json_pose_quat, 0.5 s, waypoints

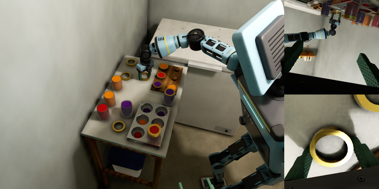R 505 -608 12, 0 -1 -100, -86 -51 0, 70. L 439 206 197, 2 -98 -20, 100 2 0, 100. Base. Camera 686 484 1054, -10 -66 -74, -99 14 1
{"right": {"position": [0.505, -0.608, 0.012], "rotation": [0.004, 0.868, -0.497, 0.002], "gripper": 0.070}, "left": {"position": [0.439, 0.206, 0.197], "rotation": [0.453, 0.542, 0.552, -0.444], "gripper": 0.100}, "base": [0.000, 0.000, 0.000]}

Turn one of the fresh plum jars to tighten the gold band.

{"right": {"position": [0.503, -0.604, 0.041], "rotation": [0.004, 0.881, -0.474, 0.002], "gripper": 0.058}}
